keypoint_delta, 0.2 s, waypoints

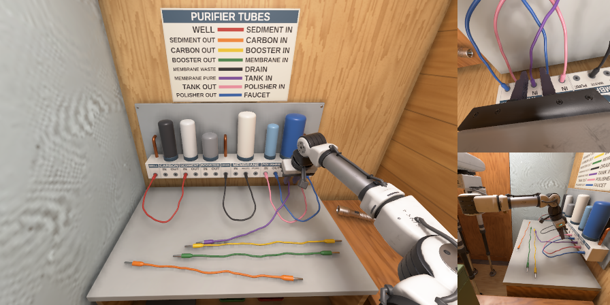R 240 446 607, -2 90 44, -100 1 -7, 24. Base. Head 0 28. Camera 619, 0 47 88, 100 0 0

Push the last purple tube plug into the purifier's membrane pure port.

R468503466477500504480500485 B500500500 E501500
